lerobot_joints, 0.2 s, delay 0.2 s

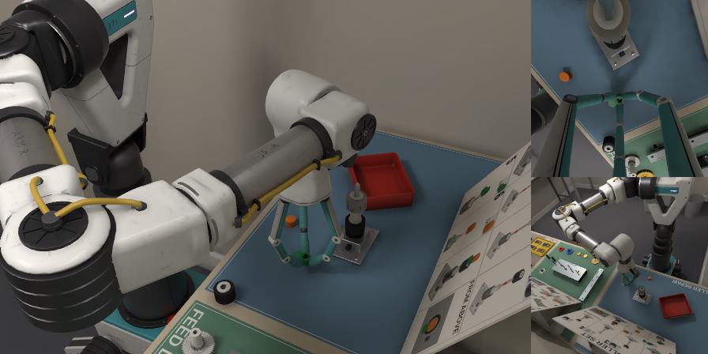R joints 93 41 -90 111 -94 89 -46, 457 -88 816, -1 0 -100, 44 -90 0, 13, tips 0 -14 198, 11 7 199, -10 7 199. Torso joints 258. Camera 705 -646 1476, -38 68 -62, 90 44 -7
{"j1.pos": 92.7, "j2.pos": 40.7, "j3.pos": -90.4, "j4.pos": 111.0, "j5.pos": -94.2, "j6.pos": 88.7, "j7.pos": -45.7, "grip.pos": 7, "thumb_x.pos": 0.0, "thumb_y.pos": -13.6, "thumb_z.pos": 198.3, "index_x.pos": 10.8, "index_y.pos": 6.9, "index_z.pos": 198.8, "middle_x.pos": -10.3, "middle_y.pos": 6.6, "middle_z.pos": 199.2, "t1.pos": 258.0}

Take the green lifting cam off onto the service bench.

{"j1.pos": 90.6, "j2.pos": 40.8, "j3.pos": -91.4, "j4.pos": 110.8, "j5.pos": -96.7, "j6.pos": 86.9, "j7.pos": -45.8, "grip.pos": 0, "thumb_x.pos": 0.0, "thumb_y.pos": -13.1, "thumb_z.pos": 198.3, "index_x.pos": 9.4, "index_y.pos": 5.9, "index_z.pos": 198.4, "middle_x.pos": -8.8, "middle_y.pos": 5.0, "middle_z.pos": 198.7, "t1.pos": 258.0}
